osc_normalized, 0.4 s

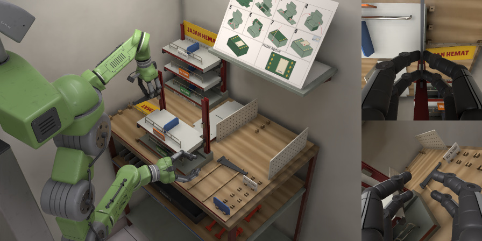R 460 -257 990, 86 -46 -23, -49 -59 -65, 30, tips 18 -23 146, 18 24 146, -18 23 146, -18 -23 147. L 621 59 1098, 9 -2 -100, 22 97 0, 0, tips 19 6 146, 18 -7 146, -18 -7 146, -18 7 146. Base. Camera -357 -872 2062, 60 48 -64, 58 -81 -6

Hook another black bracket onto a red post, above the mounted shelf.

[-0.002, 0.000, 0.001, 0.000, 0.000, 0.000, 0.52, 0.000, 0.000, 0.000, 0.000, 0.000, 0.000, 0.000, 0.000, 0.000, 0.000, 0.000, 0.000, 0.001, -0.003, -0.086, 0.000, 0.000, 0.000, 1.00, 0.000, 0.000, 0.000, 0.000, 0.000, 0.000, 0.000, 0.000, 0.000, 0.000, 0.000, 0.000, 0.000, 0.000, 0.000]
